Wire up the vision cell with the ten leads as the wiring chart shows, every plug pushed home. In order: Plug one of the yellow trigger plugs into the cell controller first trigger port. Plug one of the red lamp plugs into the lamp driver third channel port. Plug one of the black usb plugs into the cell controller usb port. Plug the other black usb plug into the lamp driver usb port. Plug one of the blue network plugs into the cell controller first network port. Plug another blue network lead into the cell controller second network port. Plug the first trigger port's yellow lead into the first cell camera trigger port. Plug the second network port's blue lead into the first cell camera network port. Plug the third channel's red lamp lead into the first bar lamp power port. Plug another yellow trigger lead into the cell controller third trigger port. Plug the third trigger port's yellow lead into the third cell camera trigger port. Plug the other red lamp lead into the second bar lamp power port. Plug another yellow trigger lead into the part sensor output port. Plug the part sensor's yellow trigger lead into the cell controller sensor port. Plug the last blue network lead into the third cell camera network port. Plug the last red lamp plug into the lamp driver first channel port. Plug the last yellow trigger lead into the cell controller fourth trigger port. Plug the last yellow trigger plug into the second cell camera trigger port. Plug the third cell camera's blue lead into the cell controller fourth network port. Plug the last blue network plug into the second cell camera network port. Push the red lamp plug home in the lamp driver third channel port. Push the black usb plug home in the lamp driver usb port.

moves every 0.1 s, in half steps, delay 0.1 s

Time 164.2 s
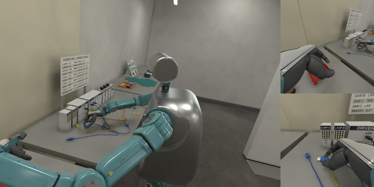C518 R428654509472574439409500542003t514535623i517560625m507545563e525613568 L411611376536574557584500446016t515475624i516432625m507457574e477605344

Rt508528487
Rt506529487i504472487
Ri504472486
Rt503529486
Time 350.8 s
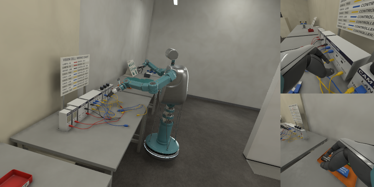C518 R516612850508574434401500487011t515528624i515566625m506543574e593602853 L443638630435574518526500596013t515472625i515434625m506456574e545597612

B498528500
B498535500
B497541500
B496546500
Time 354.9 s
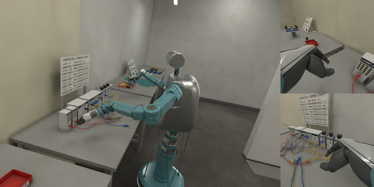C518 R492622682496575434400500507015t515525624i515568625m506543574e584613703 L427634486443574535553500585013t515472625i515434625m506456574e532591457

R482546411500526500500 L519482514502540499500
R484546410498526501500 L519482511502538499500
R487544411498524501500 L518480512500538500500
R485544412500524500500 L519482514500538500500
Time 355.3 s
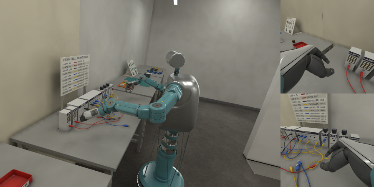C518 R488632663483575436403500525015t515525624i515568625m506543574e587621698 L431630489456574550575500566013t515472625i515434625m506456574e538586453

R482546411500526500500 L519482514500538500500
R482548411500526500500 L518480512500538500500
R483550413500526500500 L517480515500538500500
R482552418500526500500 L517482515500540500500
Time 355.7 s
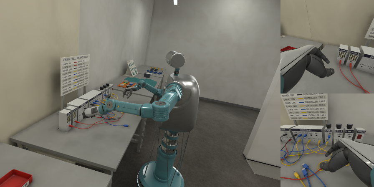C518 R484642644472574439409500542015t515525624i515568625m506543574e584633686 L436626493471574560590500543013t515472625i515434625m506456574e540582451

R485550433500522500500 L517482515500540500500
R485546452501516502500 L517482518500540500500
R487540470500510500500 L518480520500540500500
R491532482500504500500 L518480520500540500500
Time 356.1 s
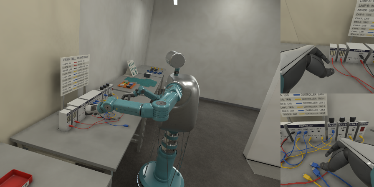C518 R480652630463574444417500556015t515525624i515568625m506543574e582644669 L440622496489575566599500516013t515472625i515434625m506456574e540582451

R496518493 L518480517500538500500
L518482517502538499500
L517482518500540500500
L518482520500540500500
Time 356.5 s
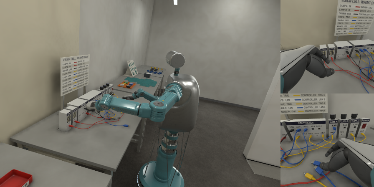C518 R479656627462574445418500557015t515525624i515568625m506543574e582645665 L445618500508574567599500488013t515472625i515434625m506456574e536584453

L518482520500538500500
L517482518500536500500e464500521
L514484515499532498500e467500522
L512486511499528498500e471502521
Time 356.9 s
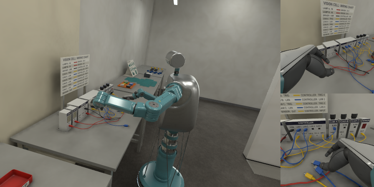C518 R479656628462574445418500557015t515525624i515568625m506543574e582645666 L448614503524574563593501464013t515472625i515434625m506456574e529586458

L509492511500520500500
L505494508500514500500
hold
hold
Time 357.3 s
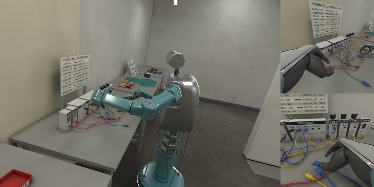C518 R479656628462574445418500557015t515525624i515568625m506543574e582645666 L451612506535574557585500447013t515472625i515434625m506456574e524587461

hold
R495502492t500501500i500499500
R489504483
R483506478
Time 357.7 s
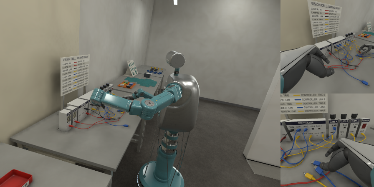C518 R479656627462574445418500557015t515526624i515568625m506543574e582645665 L451612506536574556584500446013t515472625i515434625m506456574e524587461

R480506473
R479508471
R480510470
R482514473
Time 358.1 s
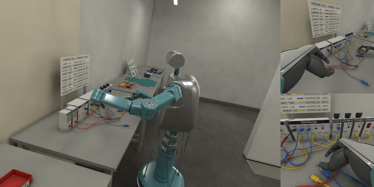C518 R475658622462574445418500557014t515526624i515567625m506543574e578646660 L451612506536574556584500446013t515472625i515434625m506456574e524587461

R484520479
R491528487
R499534498
R504528507
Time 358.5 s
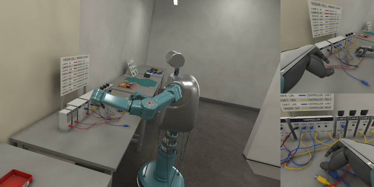C518 R472662617462574445418500557014t515526624i515567625m506543574e576647656 L451612506536574556584500446013t515472625i515434625m506456574e524587461

R509518513
R510510515
R510504512
R505502508
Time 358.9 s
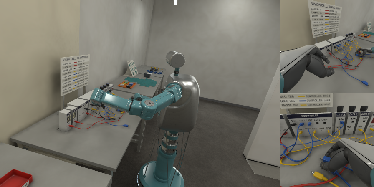C518 R473666619462574445418500557014t516526624i515567625m506543574e579647657 L451612506536574556584500446013t515472625i515434625m506456574e524587461

R502500503t499500500
hold
Rt499503500i500497500
Rt499505500i500495500
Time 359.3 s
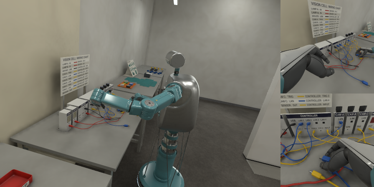C518 R474666620462574445418500557014t516526624i515567625m506543574e580647658 L451612506536574556584500446013t515472625i515434625m506456574e524587461

hold
Rt500509497i501491497m500500499
Rt500512496i502488496m500500497
Rt501513496i502488496
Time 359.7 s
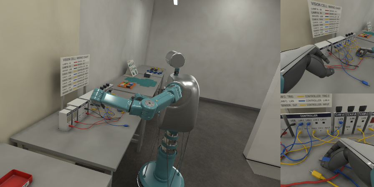C518 R474666620462574445418500557005t516532624i516561625m506543574e580647658 L451612506536574556584500446013t515472625i515434625m506456574e524587461

Rt500509498i501492498m500500497
Rt501513496i502488496m500500497
R502500499t501514496i502487496m500500497
Rm500500497
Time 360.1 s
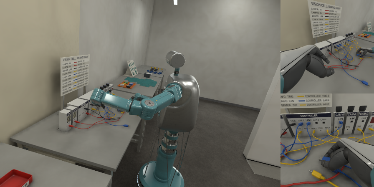C518 R474666620462574445418500557003t516533623i516560625m506543570e580647658 L451612506536574556584500446013t515472625i515434625m506456574e524587461

Ri502486495m500500497
R500494500
R500488500m500500497
R500478500
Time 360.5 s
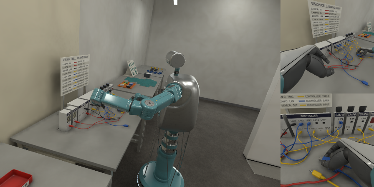C518 R474666620462574445418500557003t516534624i516560625m506543567e580647658 L451612506536574556584500446013t515472625i515434625m506456574e524587461

R500470500m500500497
R500462500
R500458500
R500464500m500501499
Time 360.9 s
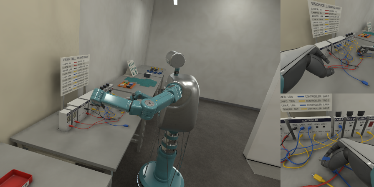C518 R474659620462574445418500557003t516534624i516560625m506544564e578647658 L451612506536574556584500446013t515472625i515434625m506456574e524587461

R500472500e488494508
Re491496508
R500496500
hold
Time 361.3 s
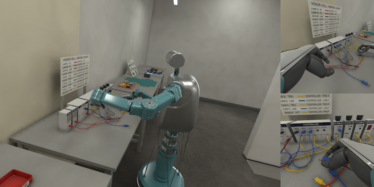C518 R474654620462574445418500557004t516534624i516560625m506544563e576646659 L451612506536574556584500446013t515472625i515434625m506456574e524587461

hold
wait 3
R499498503500502500500
R491492515500506500500
R483484528498512501500
